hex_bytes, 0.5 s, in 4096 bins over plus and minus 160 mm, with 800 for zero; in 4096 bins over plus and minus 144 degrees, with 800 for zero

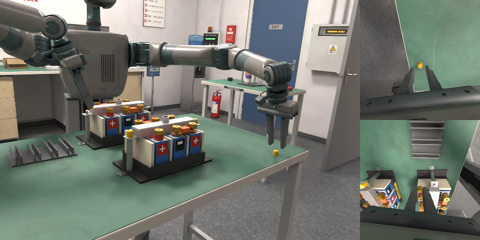R -300 213 954, 32 93 18, -50 1 87, 17. L 368 329 971, 19 97 17, -68 0 73, 37. Base. Camera 378, 1 26 97, 100 -5 0

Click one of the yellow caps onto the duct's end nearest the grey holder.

82D9A58E47E17FE7B6FEF800800800800800800B66800800800
